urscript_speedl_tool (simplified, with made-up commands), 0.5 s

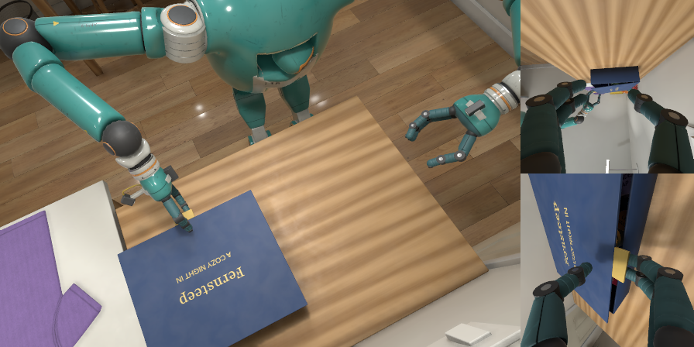R -247 716 187, 33 80 -50, -43 60 67, 44, tips 0 -31 146, 12 30 146, -12 30 146. L 299 658 320, -75 57 -34, 35 -9 -93, 59, tips 0 39 145, 12 -38 147, -12 -37 147. Base. Camera 852, -9 92 38, 100 9 0

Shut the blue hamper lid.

right: speedl(in_tool([0.000, 0.023, 0.028, 0.03, -0.01, -0.02]), a=5)
right: rq_move(168)
right: set_thumb([0.000, 0.000, 0.000])
right: set_index([0.000, 0.000, 0.000])
right: set_middle([0.000, 0.000, 0.000])
left: speedl(in_tool([0.000, 0.000, 0.000, 0.00, 0.00, 0.00]), a=5)
left: rq_move(134)
left: set_thumb([0.000, 0.000, 0.000])
left: set_index([0.000, 0.000, 0.000])
left: set_middle([0.000, 0.000, 0.000])
set_base([0.000, 0.000, 0.000])
